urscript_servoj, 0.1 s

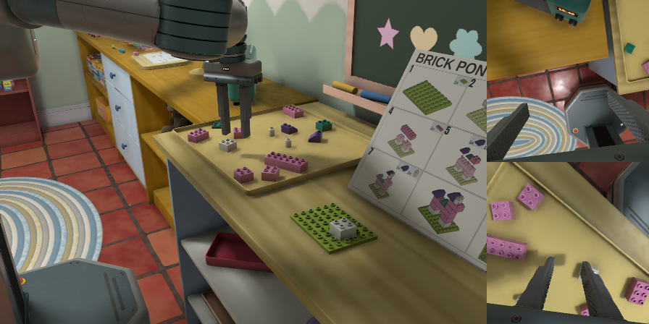R joints 78 54 -89 118 -101 86 30, 519 -281 69, 0 -1 -100, -56 83 -1, 43. L joints 107 42 -85 120 -71 98 -101, 489 184 317, 0 0 -100, 0 -100 0, 128. Torso joints 664. Base. Camera 133 -1222 442, 36 84 -41, 91 -41 -5
servoj([1.3619, 0.9438, -1.5569, 2.0643, -1.7607, 1.4963, 0.5296]) # right
rq_move(169) # right
servoj([1.8644, 0.7404, -1.4795, 2.0915, -1.2373, 1.7098, -1.7574]) # left
rq_move(0) # left
set_torso([0.664])
set_base([0.000, 0.000, 0.0000])

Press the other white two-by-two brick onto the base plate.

servoj([1.3407, 0.8555, -1.5579, 2.0703, -1.7838, 1.4987, 0.7803]) # right
servoj([1.8651, 0.7404, -1.4788, 2.0920, -1.2363, 1.7097, -1.7567]) # left
set_base([0.000, 0.000, -0.0002])
